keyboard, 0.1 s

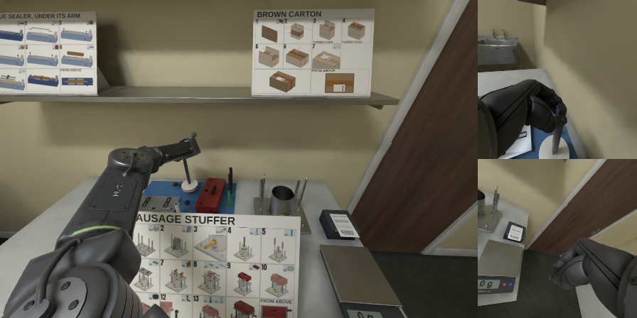R 472 274 116, 0 100 0, 57 0 82, 0, tips 12 32 103, 16 40 105, 5 37 57, -8 34 51, -18 34 46. L -294 444 741, 3 71 70, 100 0 -4, 9, tips 12 -27 104, 20 -48 105, 4 -49 105, -9 -35 47, -18 -35 43. Base. Head 35 32. Camera 707, 0 53 85, 100 0 0

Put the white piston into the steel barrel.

L> d1 r2 s1 x9
